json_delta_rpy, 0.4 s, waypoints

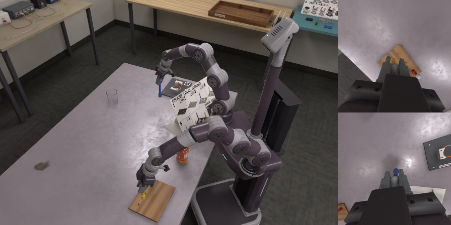R 342 -580 258, 23 -16 -96, -74 -67 -7, 23. L 630 155 210, 36 -1 -93, -5 -100 0, 23. Base. Camera 723 888 1341, -22 -71 -67, -96 29 1

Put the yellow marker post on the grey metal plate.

{"right": {"position": {"x": -51.1, "y": -134.2, "z": -42.9}, "rotation": {"roll": -3.4, "pitch": 1.7, "yaw": -16.8}, "grip": 0.00}, "left": {"position": {"x": 0.0, "y": 0.1, "z": 0.1}, "grip": 0.00}, "base": {"forward": 0.1, "left": 0.0, "turn_left": 0.0}}
